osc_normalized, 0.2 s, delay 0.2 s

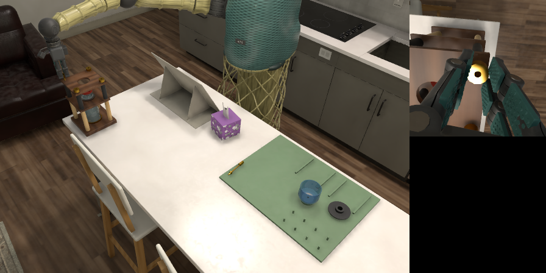R 928 -598 306, 0 0 -100, -49 -87 0, 23. Base. Camera 1840 762 1250, -63 -38 -67, -52 85 1

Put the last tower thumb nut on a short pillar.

[0.001, -0.001, -0.015, 0.000, 0.000, 0.000, 1.00, 0.000, 0.000, 0.000]
